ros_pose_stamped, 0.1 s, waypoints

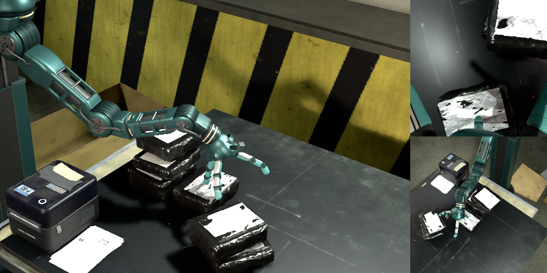R 730 188 924, 46 -10 -88, -62 -74 -24, 148, tips 0 -109 135, 94 54 137, -100 58 133. Camera 1448 -1010 1909, -49 71 -51, 81 58 4
pose: {position: {x: 0.7304, y: 0.1876, z: 0.9241}, orientation: {x: -0.902, y: 0.356, z: -0.242, w: 0.038}}
gripper: {position: 0.1478}
thumb: {thumb_x: 0.0000, thumb_y: -0.1089, thumb_z: 0.1348}
index: {index_x: 0.0943, index_y: 0.0545, index_z: 0.1374}
middle: {middle_x: -0.1005, middle_y: 0.0580, middle_z: 0.1326}

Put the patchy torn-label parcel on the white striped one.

pose: {position: {x: 0.7471, y: 0.1854, z: 0.9088}, orientation: {x: -0.894, y: 0.355, z: -0.271, w: 0.038}}
thumb: {thumb_x: 0.0000, thumb_y: -0.1091, thumb_z: 0.1344}
index: {index_x: 0.0957, index_y: 0.0551, index_z: 0.1364}
middle: {middle_x: -0.0956, middle_y: 0.0550, middle_z: 0.1368}
